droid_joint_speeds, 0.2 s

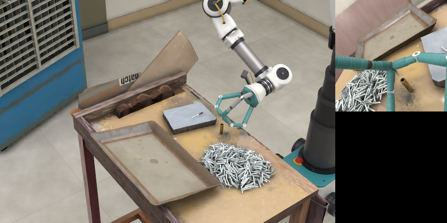R joints 63 33 -124 109 -31 -93 -84, 597 -77 77, 98 -4 -20, -19 -46 -87, 1, tips 0 -5 166, 8 5 167, -6 3 167. Torso joints 379. Camera 1634 911 1225, -50 -61 -62, -77 64 1

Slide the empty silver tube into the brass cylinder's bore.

[-0.02, 0.00, 0.00, -0.02, -0.01, 0.01, 0.01, 1.00, 0.000, 0.000, 0.000, 0.000, 0.000, 0.000, 0.000, 0.000, 0.000, 0.000]
